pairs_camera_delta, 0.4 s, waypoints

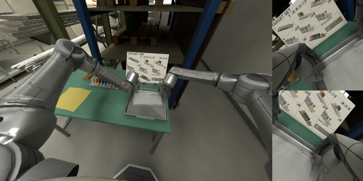R 210 12 793, 0 72 70, 16 -69 71, 33, tips 15 26 134, 26 75 136, 7 76 135, -11 44 71. L 7 -11 817, 0 71 70, -16 69 -71, 32, tips 15 -27 134, 26 -75 136, 7 -75 135, -11 -43 71. Base. Head 10 44. Camera 632, 0 -72 -70

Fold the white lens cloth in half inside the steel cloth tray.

R: position x=-1 y=-11 z=-23 rotation rx=+0.3 ry=+0.4 rz=-0.4 thumb thumb_x=+0 thumb_y=+0 thumb_z=-1 index index_x=+0 index_y=+0 index_z=+0 middle middle_x=+0 middle_y=+0 middle_z=+0 ring ring_x=+0 ring_y=+0 ring_z=+0 | L: position x=-1 y=-11 z=-22 rotation rx=-0.2 ry=-0.1 rz=+0.1 grip=-1 thumb thumb_x=+0 thumb_y=+0 thumb_z=+0 index index_x=+0 index_y=+0 index_z=+0 middle middle_x=+0 middle_y=+1 middle_z=+0 ring ring_x=+0 ring_y=+0 ring_z=+0 | base forward=+0 left=-1 turn_left=+0.0 | head pan=+0.0 tilt=+0.1
